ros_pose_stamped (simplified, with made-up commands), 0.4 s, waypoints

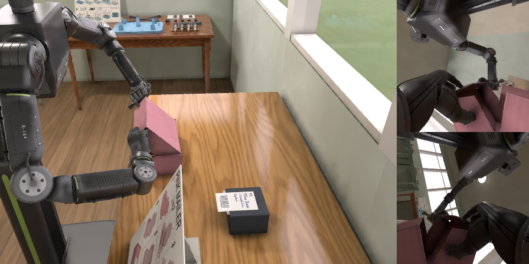R 358 -107 926, 33 89 -31, -47 44 77, 42, tips 13 2 104, 13 78 105, 5 37 62, -8 33 56, -18 32 50. L 357 105 927, 35 -89 -30, 46 45 -77, 36, tips 11 -7 104, 12 -74 106, 5 -37 56, -8 -35 50, -18 -34 45. Base. Camera 410 -1111 1567, 11 84 -53, 99 -14 -1
right_pose: {position: {x: 0.3575, y: -0.1073, z: 0.9263}, orientation: {x: -0.111, y: 0.801, z: 0.517, w: 0.279}}
right_gripper: {position: 0.0422}
right_thumb: {thumb_x: 0.0126, thumb_y: 0.0023, thumb_z: 0.1043}
right_index: {index_x: 0.0130, index_y: 0.0776, index_z: 0.1053}
right_middle: {middle_x: 0.0051, middle_y: 0.0367, middle_z: 0.0621}
right_ring: {ring_x: -0.0081, ring_y: 0.0334, ring_z: 0.0555}
right_little: {little_x: -0.0181, little_y: 0.0324, little_z: 0.0503}
left_pose: {position: {x: 0.3573, y: 0.1049, z: 0.9271}, orientation: {x: 0.103, y: 0.801, z: -0.516, w: 0.285}}
left_gripper: {position: 0.0356}
left_thumb: {thumb_x: 0.0111, thumb_y: -0.0071, thumb_z: 0.1045}
left_index: {index_x: 0.0124, index_y: -0.0738, index_z: 0.1057}
left_middle: {middle_x: 0.0052, middle_y: -0.0368, middle_z: 0.0563}
left_ring: {ring_x: -0.0083, ring_y: -0.0352, ring_z: 0.0498}
left_little: {little_x: -0.0179, little_y: -0.0339, little_z: 0.0452}
base: {forward: 0.0000, left: 0.0000, turn_left: 0.000}

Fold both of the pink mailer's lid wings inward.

right_pose: {position: {x: 0.3567, y: -0.1072, z: 0.9246}, orientation: {x: -0.119, y: 0.801, z: 0.515, w: 0.281}}
right_gripper: {position: 0.0408}
right_thumb: {thumb_x: 0.0157, thumb_y: 0.0045, thumb_z: 0.1043}
right_index: {index_x: 0.0120, index_y: 0.0779, index_z: 0.1054}
right_middle: {middle_x: 0.0051, middle_y: 0.0367, middle_z: 0.0622}
right_little: {little_x: -0.0180, little_y: 0.0324, little_z: 0.0503}
left_pose: {position: {x: 0.3570, y: 0.1044, z: 0.9252}, orientation: {x: 0.110, y: 0.801, z: -0.514, w: 0.286}}
left_gripper: {position: 0.0365}
left_thumb: {thumb_x: 0.0126, thumb_y: -0.0060, thumb_z: 0.1045}
left_index: {index_x: 0.0123, index_y: -0.0733, index_z: 0.1057}
left_middle: {middle_x: 0.0052, middle_y: -0.0367, middle_z: 0.0595}
left_ring: {ring_x: -0.0083, ring_y: -0.0340, ring_z: 0.0523}
left_little: {little_x: -0.0174, little_y: -0.0334, little_z: 0.0475}
base: {forward: 0.0001, left: 0.0001, turn_left: 0.000}
